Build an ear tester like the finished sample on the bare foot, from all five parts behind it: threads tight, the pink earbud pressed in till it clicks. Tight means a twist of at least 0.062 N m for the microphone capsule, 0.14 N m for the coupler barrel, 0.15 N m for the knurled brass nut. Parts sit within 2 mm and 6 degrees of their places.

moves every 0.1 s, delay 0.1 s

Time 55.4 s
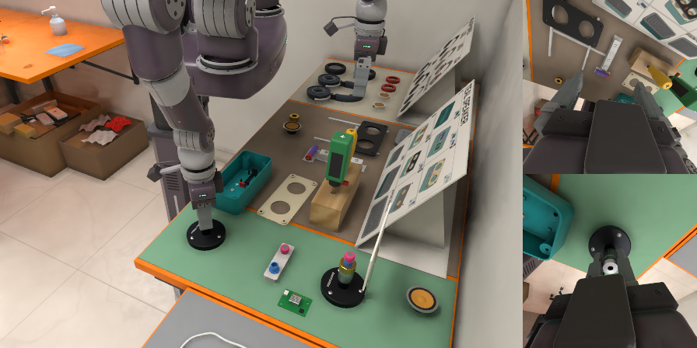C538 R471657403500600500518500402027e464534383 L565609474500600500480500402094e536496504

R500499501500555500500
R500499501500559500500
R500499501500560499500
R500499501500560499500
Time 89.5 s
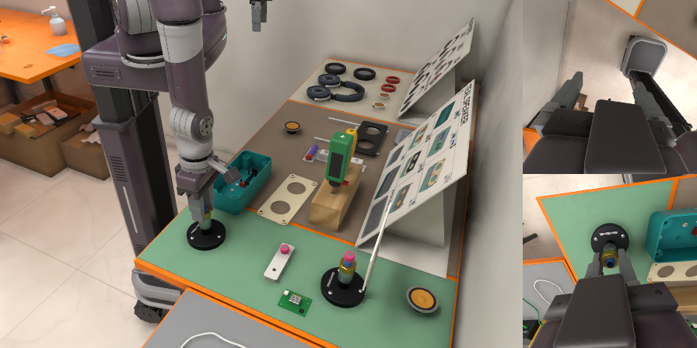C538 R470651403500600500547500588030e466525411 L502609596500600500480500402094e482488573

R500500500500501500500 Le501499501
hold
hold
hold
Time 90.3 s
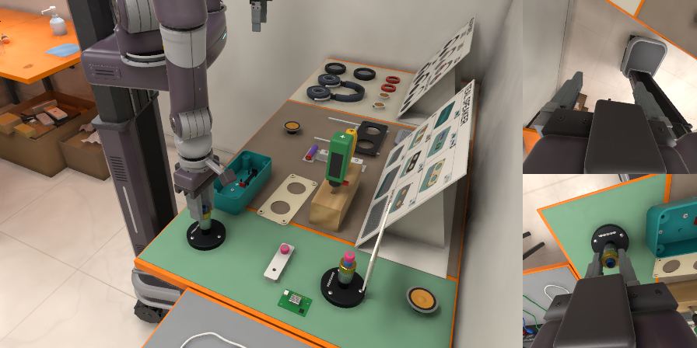C538 R469651404500600500549500587030e470524404 L502609596500600500480500402094e482488573

hold
R500499501500500500500
hold
hold
hold
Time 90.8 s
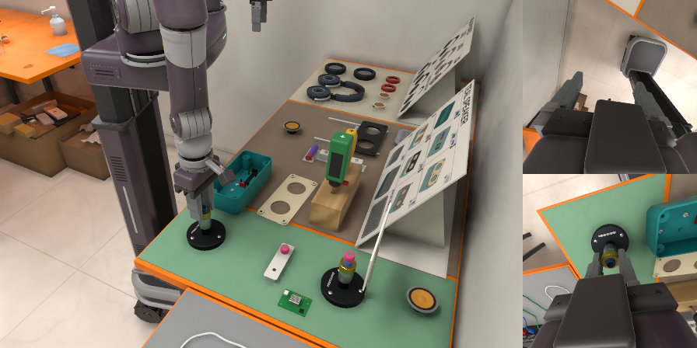C538 R469651404500600500550500586030e470524404 L502609596500600500480500402094e482488573

R500499500500494500515
R501501500500473500512
R502502499500451500500
R502501499500441500500
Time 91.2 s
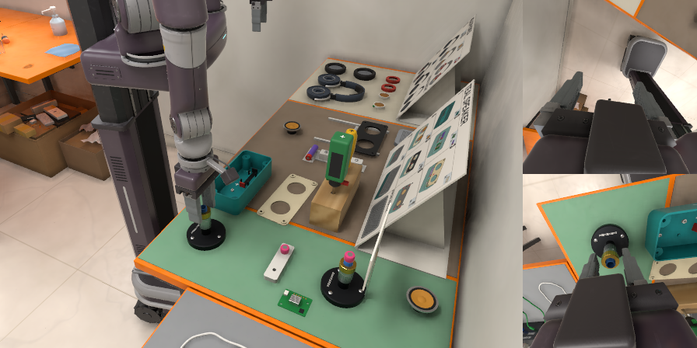C538 R469651404500600500535500594042e470524404 L502609596500600500480500402094e482488573

R500500499500440500500
R500500500500440500500
R500499500500440500500e497500504 Le500500501
R500499500500439500500
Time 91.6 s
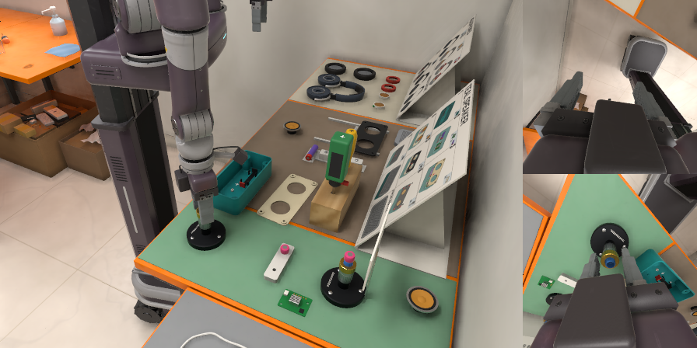C538 R470651403500600500450500587042e470524404 L502609596500600500480500402094e482488573

R499499500500440500500
R500499500500441500500
R500499500500440500500
R500500500500440500500
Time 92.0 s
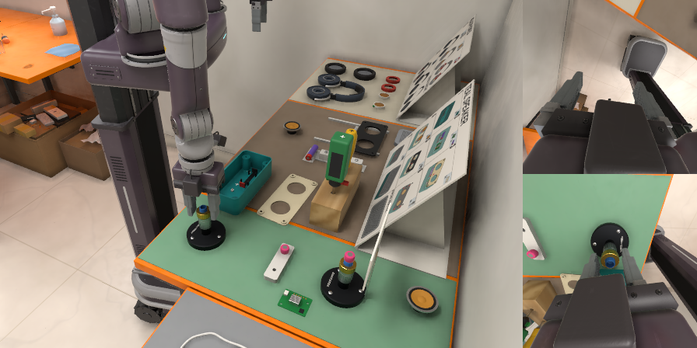C538 R470651403500600500400500503042e469524405 L502609596500600500480500402094e483488574

R499500501500440500500
R500499501500441500500
R500498500499441500500e500499501
R500499500499440500500
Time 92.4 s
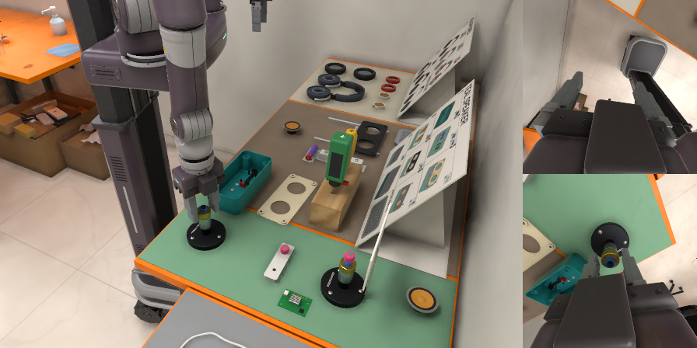C538 R470651403500600501427501432042e469524406 L502609596500600500480500402094e483488574

R500500500500440501500e500500501
R500500500500440501500
R500499500500441500500
R500499500500440500500
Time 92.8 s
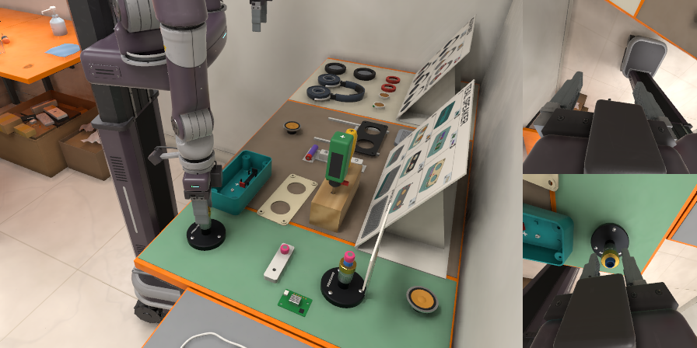C538 R470651403500600501508501400042e469524407 L502609596500600500480500402094e483488574

R500499500499440500500
R500499500499441500500
R500498500500445500500
R500499500500466500500
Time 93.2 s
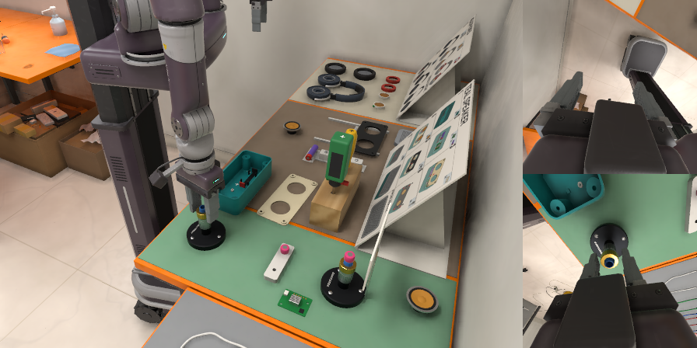C538 R470651403500600500589500454042e467525410 L502609596500600500480500402094e483488574

R500500499500488500500
hold
hold
hold
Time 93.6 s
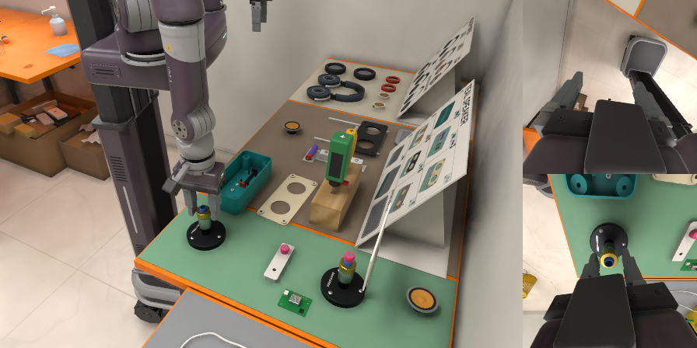C538 R470651403500600500596500473042e467525410 L502609596500600500480500402094e483488574

hold
R500500501
R500500502
hold
hold
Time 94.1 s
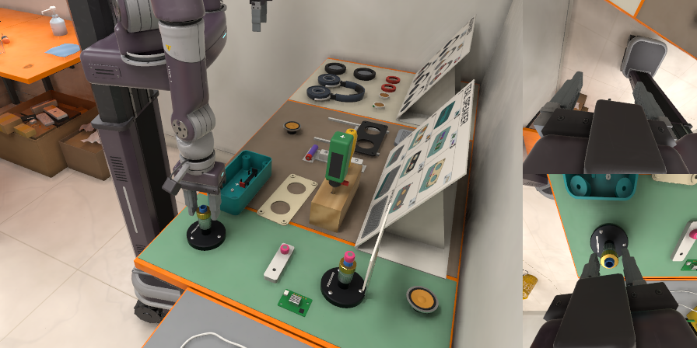C538 R470651404500600500596500472042e467525411 L502609596500600500480500402094e483488574

hold
R499499500500524500460
R498499499500549500460
R498499499500558500461
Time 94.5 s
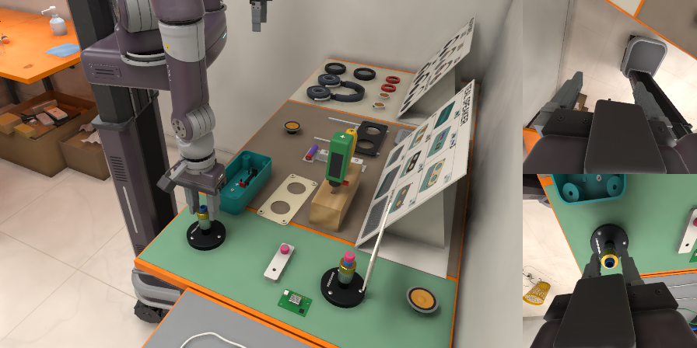C538 R470651404500600500587501450031e467525411 L502609596500600500480500402094e483488574

R499499499500559500500
R499499499500560500500e506499488 Le500500499
R499499500500561500500e508498483 Le500500498
R499500500500560500500
